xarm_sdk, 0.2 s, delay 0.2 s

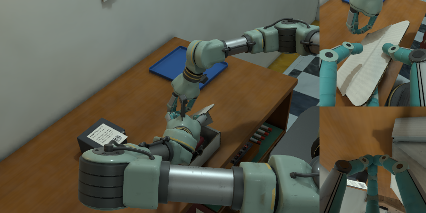R 619 -76 98, 31 26 -91, -78 62 -9, 0, tips 0 -7 147, 5 5 148, -8 4 147. L 489 23 190, 45 -75 -49, -62 -66 43, 38, tips 0 27 147, 23 -14 146, -23 -13 147. Base. Camera -29 674 963, 53 -55 -65, -77 -63 -9
right.set_servo_cartesian([618.8, -75.9, 98.1, -174.6, 23.3, -126.0])
right.set_gripper_position(0)
right.move_thumb(0.0, -7.3, 147.1)
right.move_index(5.4, 4.5, 147.5)
right.move_middle(-8.1, 4.2, 147.2)
left.set_servo_cartesian([488.9, 22.9, 189.7, 138.6, -49.5, -9.5])
left.set_gripper_position(229)
left.move_thumb(0.0, 27.1, 146.6)
left.move_index(23.5, -13.8, 146.5)
left.move_middle(-23.5, -13.4, 146.9)
base.move(0.0, 0.0, 0.0)

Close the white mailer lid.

right.set_servo_cartesian([625.5, 0.9, 90.7, -192.5, 10.5, -139.0])
right.move_thumb(0.0, -2.9, 144.3)
right.move_index(-0.4, 0.0, 144.0)
right.move_middle(-2.5, 1.6, 143.7)
left.set_servo_cartesian([488.8, 23.3, 189.5, 138.7, -49.5, -9.6])
left.set_gripper_position(226)
left.move_thumb(0.0, 27.4, 146.8)
left.move_index(22.9, -13.7, 146.4)
left.move_middle(-23.2, -13.2, 146.8)
